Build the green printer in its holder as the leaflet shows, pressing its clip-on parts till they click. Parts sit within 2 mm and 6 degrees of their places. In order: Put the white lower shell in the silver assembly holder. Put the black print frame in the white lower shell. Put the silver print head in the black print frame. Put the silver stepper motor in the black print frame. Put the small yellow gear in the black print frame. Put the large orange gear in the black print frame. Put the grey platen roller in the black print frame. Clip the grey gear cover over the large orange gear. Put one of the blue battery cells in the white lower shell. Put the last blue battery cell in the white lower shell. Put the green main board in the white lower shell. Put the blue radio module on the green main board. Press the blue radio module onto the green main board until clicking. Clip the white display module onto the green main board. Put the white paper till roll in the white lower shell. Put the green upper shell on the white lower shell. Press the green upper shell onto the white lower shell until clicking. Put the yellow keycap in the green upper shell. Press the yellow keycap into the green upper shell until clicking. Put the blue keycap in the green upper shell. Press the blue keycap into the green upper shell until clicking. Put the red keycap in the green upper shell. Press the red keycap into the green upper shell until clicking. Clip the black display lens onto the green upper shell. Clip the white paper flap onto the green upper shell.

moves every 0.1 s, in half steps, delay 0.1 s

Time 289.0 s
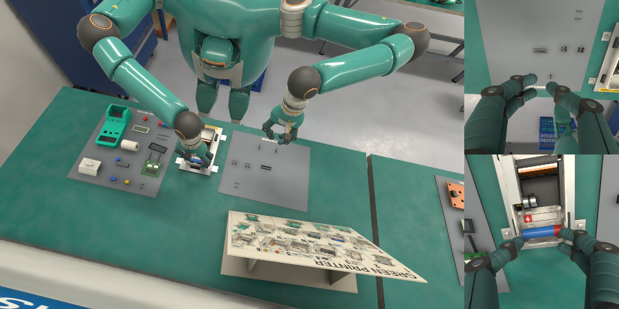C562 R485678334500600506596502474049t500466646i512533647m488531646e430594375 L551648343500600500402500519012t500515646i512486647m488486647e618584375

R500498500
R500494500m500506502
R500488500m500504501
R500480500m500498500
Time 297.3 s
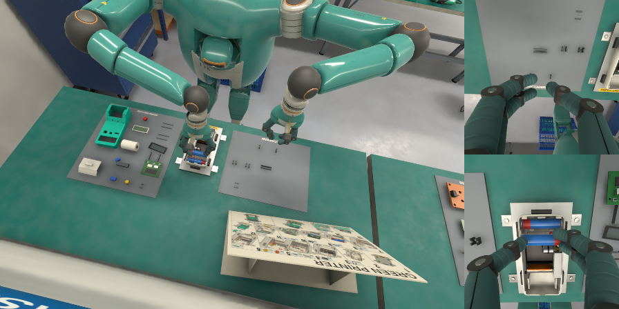C562 R487675341496599486401498515040t500471645i512523646m488533648e423594377 L551648343500600500402500519012t500515646i512486647m488486647e618584375

R500516500
Rt500505499i500502500m500492498
Rt500499500i500506501m500497499
Rt500495500i500509501m500500499
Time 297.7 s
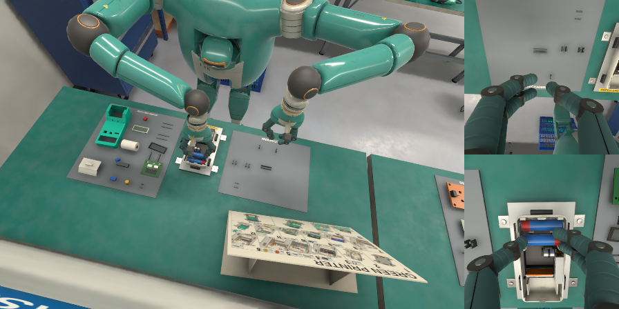C562 R487678341496599486401498516040t500471645i512523646m488533647e423595376 L551648343500600500402500519012t500515646i512486647m488486647e618584375

R500502500t500494500i500508501
Rt500494500
Rt500494501
Rt500493501
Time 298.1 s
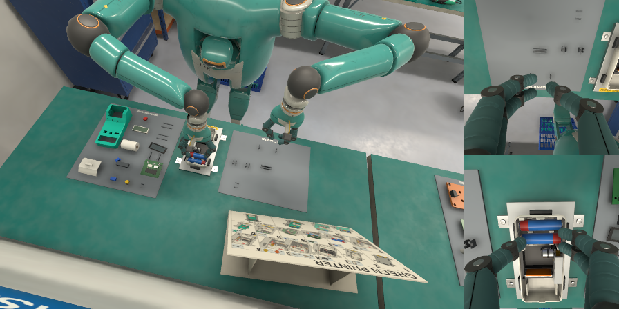C562 R487678341496599486401498516045t500469645i512531647m488532646e423596377 L551648343500600500402500519012t500515646i512486647m488486647e618584375

Ri500503500m500502500
R502498500t500492501
R502492500i500504500
R502486500t500491501
R502480500t500496500i500501500
R500476500t500502500i500499500m500499500
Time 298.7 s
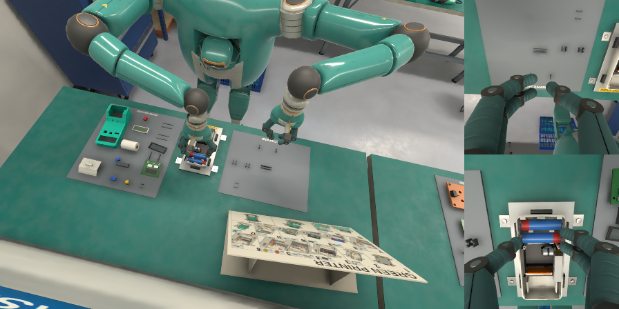C562 R487677341496599486401499515054t500462646i512534646m488533646e423595377 L551648343500600500402500519012t500515646i512486647m488486647e618584375

R498474498t500504500e499478504
R500482498t500504500
R500494500
hold
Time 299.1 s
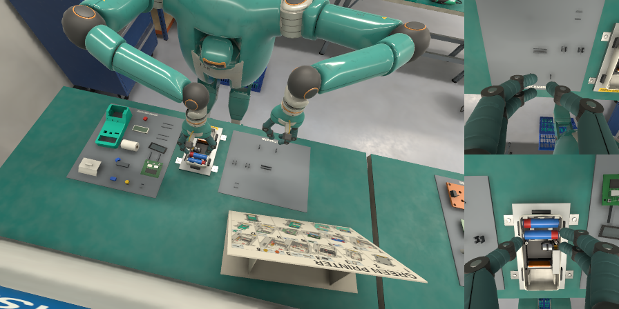C562 R487672341496599486401499516051t500465646i512533646m488533646e422591377 L551648343500600500402500519012t500515646i512486647m488486647e618584375

hold
R482500493504520497500t500501500
R465502487507542493500t500504499i500497500m500497500
R454506483509556492500t500501500i500500501m500500501
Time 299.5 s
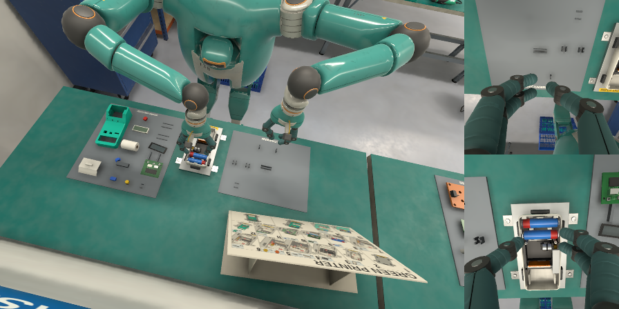C562 R485672341496599487402499522050t500466646i512533646m488533646e421591378 L551648343500600500402500519012t500515646i512486647m488486647e618584375

R447506480511564492500i500499500
R447504480511566494500m500501500
R447506480511566496500
R447508480512566498500
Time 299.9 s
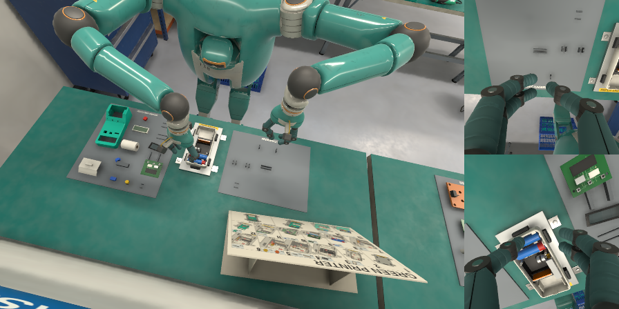C562 R474673337498600496423501563048t500467645i512532647m488533647e415594380 L551648343500600500402500519012t500515646i512486647m488486647e618584375

R447510480512566498500
R445512481512566500500
R447514480513564502500e494506501
R449518480513564503500
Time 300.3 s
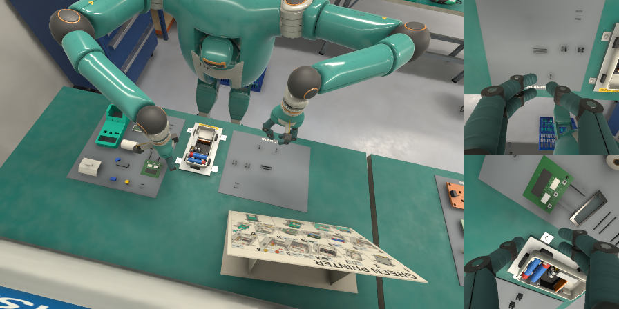C562 R462675333501600505464495593048t500467646i512532646m488532647e411597381 L551648343500600500402500519012t500515646i512486647m488486647e618584375

R451516481513562505500
R458514486511554506500
R467512488509540504500
R482506493505522503500
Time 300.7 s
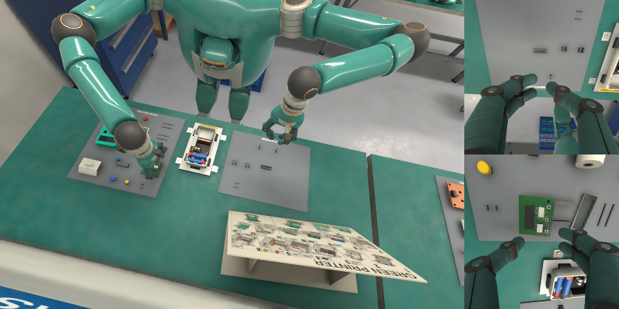C562 R452678329502599514510486598048t500467646i512532646m488532647e411599381 L551648343500600500402500519012t500515646i512486647m488486647e618584375

hold
R500500500
hold
R500504500
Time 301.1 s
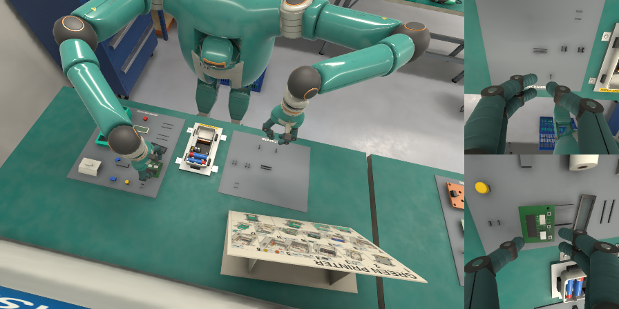C562 R450679328502599516520484597048t500467646i512532646m488532647e411600381 L551648343500600500402500519012t500515646i512486647m488486647e618584375

R500516500
R502528500
R502528500502500498500
R502522500t500504500i500496500m500496500
